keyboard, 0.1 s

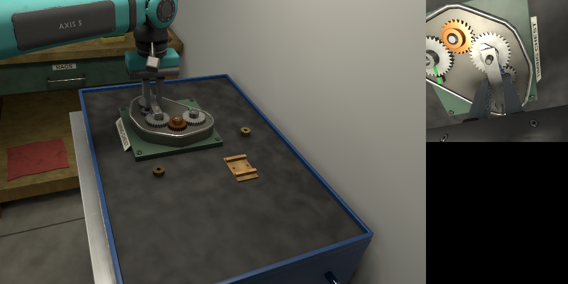R -106 429 721, 0 100 0, -93 0 -37, 17. Camera 1467, 5 60 80, 100 -8 0

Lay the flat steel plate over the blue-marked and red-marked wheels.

> z13
